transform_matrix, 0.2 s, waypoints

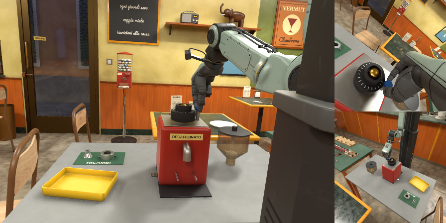R 483 195 274, -1 0 -100, 97 26 -1, 8, tips 20 37 149, 21 75 150, 8 52 80, -13 49 71. Camera -325 216 418, 97 11 -21, 12 -99 5
matrix: -0.257 0.966 -0.006 0.483 0.966 0.257 -0.002 0.195 -0.001 -0.006 -1.000 0.274; gripper: 0.008; thumb: 0.020 0.037 0.149; index: 0.021 0.075 0.150; middle: 0.008 0.052 0.080; ring: -0.013 0.049 0.071

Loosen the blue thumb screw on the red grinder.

matrix: -0.498 0.867 -0.005 0.484 0.867 0.498 -0.003 0.195 -0.001 -0.006 -1.000 0.274; gripper: 0.000; thumb: 0.020 0.048 0.145; index: 0.023 0.063 0.146; middle: 0.008 0.052 0.077; ring: -0.013 0.050 0.069
